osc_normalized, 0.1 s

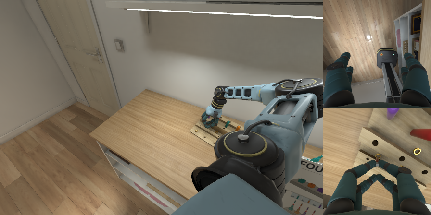R 261 -611 59, 5 19 -98, -86 -49 -14, 1, tips 19 -8 130, 19 9 130, -19 5 130, -19 -5 130. L 509 213 341, 0 0 -100, 0 -100 0, 112, tips 19 66 131, 19 -66 131, -19 -66 131, -19 66 131. Base. Head -46 41. Camera 111 -62 633, 52 -54 -66, -72 -70 0

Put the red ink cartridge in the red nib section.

[0.000, 0.000, 0.000, 0.000, 0.000, 0.000, 1.00, 0.000, 0.000, 0.000, 0.000, 0.000, 0.000, 0.000, 0.000, 0.000, 0.000, 0.000, 0.000, 0.000, 0.000, 0.000, 0.000, 0.000, 0.000, -1.00, 0.000, 0.000, 0.000, 0.000, 0.000, 0.000, 0.000, 0.000, 0.000, 0.000, 0.000, 0.000, 0.000, 0.000, 0.000, 0.000, 0.000]
